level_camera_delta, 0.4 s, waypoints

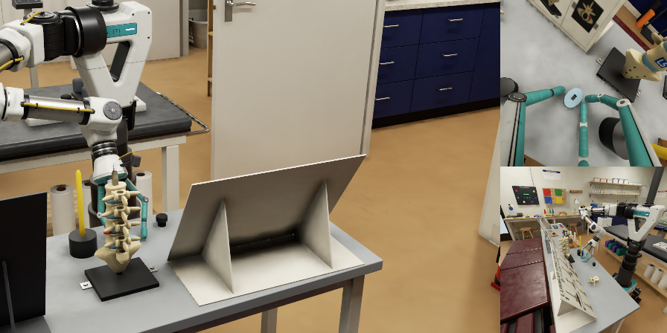R -271 829 1444, 28 82 -50, -81 -9 -59, 32, tips 0 -49 199, 8 5 200, -8 4 200. Base. Camera 849, 1 40 92, 100 -4 0

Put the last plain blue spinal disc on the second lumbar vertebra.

R500504499500500500499t500500500i500500499m500500500 B500500500
